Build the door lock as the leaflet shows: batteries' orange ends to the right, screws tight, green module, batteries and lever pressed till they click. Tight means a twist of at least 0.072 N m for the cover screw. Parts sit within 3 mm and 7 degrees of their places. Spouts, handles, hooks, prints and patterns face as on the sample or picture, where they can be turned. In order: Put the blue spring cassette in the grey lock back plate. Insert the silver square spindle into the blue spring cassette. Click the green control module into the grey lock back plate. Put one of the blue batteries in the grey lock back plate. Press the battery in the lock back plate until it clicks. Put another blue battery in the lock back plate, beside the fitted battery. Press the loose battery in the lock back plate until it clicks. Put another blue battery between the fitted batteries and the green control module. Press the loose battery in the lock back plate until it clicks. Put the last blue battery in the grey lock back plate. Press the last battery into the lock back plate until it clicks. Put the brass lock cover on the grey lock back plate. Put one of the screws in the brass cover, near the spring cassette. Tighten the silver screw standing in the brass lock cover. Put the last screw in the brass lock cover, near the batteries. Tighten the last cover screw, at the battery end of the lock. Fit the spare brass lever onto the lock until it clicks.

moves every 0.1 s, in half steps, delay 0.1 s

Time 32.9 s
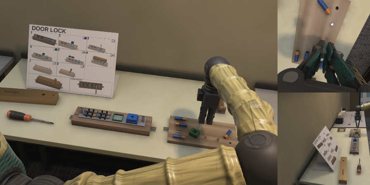C538 R569698468501600499486499401007e565616351

R401498522e486474527
R406498522e485470532
R404496522e482468536
R396492524e477464540
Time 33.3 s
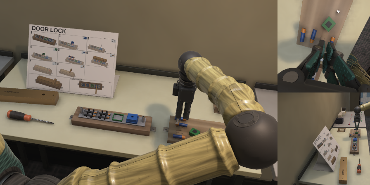C538 R548698473500600500486500401007e561609357

R393492523e475464544
R396492524e472464547
R400494522e469464551
R402496523e469466551
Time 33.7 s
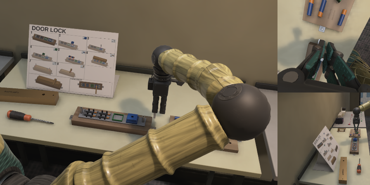C538 R525696478500600499486499401007e555600367

R414498520e473474545
R433502517e478480537
R454508511e485490528
R472512507e492496520
